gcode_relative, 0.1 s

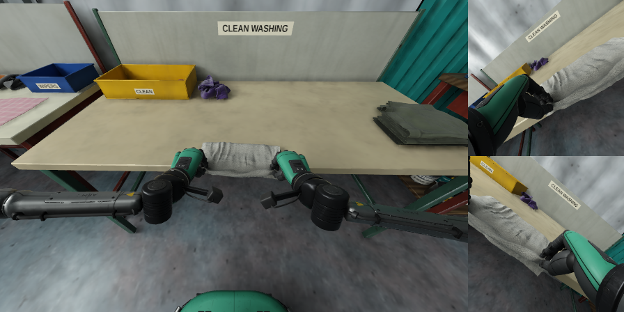R 485 -128 846, 47 10 -88, 88 7 47, 0, tips 15 38 125, 21 53 127, 4 52 126, -12 47 122, -28 49 109. L 497 99 845, 47 -10 -88, -87 7 -48, 0, tips 15 -37 125, 22 -52 126, 4 -51 126, -12 -47 122, -27 -49 109. Base. Head 0 34. Camera 174 0 1230, 70 0 -72, 0 -100 0

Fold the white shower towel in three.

T2 G91 G1 X-1.7 Y0.0 Z-0.3
